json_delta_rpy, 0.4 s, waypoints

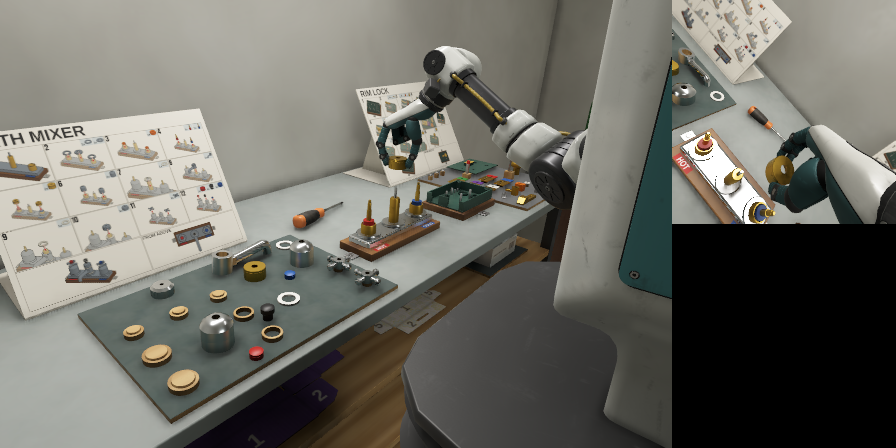R 562 -467 166, 0 -1 -100, 97 24 0, 33, tips 16 23 124, 24 71 125, 7 71 125, -10 43 56, -22 42 51. Base. Camera 6 358 434, 61 -69 -39, -74 -67 2

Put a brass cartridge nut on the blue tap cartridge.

{"arm": {"position": {"x": -28.1, "y": -44.0, "z": 2.8}, "rotation": {"roll": 0.4, "pitch": 0.0, "yaw": 3.7}, "grip": 0.19, "thumb": {"thumb_x": 1.2, "thumb_y": 17.2, "thumb_z": -4.1}, "index": {"index_x": -1.2, "index_y": -8.2, "index_z": -1.7}, "middle": {"middle_x": -0.2, "middle_y": -9.1, "middle_z": -2.8}, "ring": {"ring_x": -0.5, "ring_y": -0.5, "ring_z": 0.5}, "little": {"little_x": 0.6, "little_y": -0.8, "little_z": 0.7}}, "base": {"forward": 0.0, "left": -0.1, "turn_left": 0.0}}
